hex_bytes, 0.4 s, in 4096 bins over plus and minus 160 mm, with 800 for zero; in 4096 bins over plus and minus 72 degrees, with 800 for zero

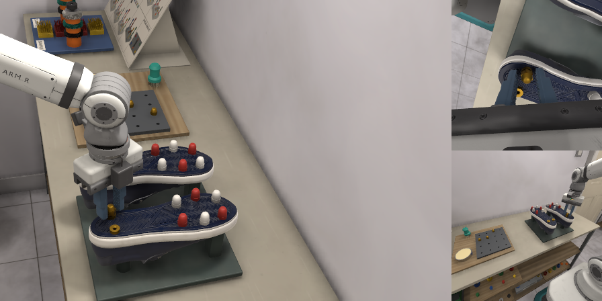R -135 725 774, 0 100 0, 69 0 73, 26. Base. Camera 1663, 6 60 80, 100 -10 0

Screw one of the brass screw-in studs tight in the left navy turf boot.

7FB8048028018017F9FFF800800800
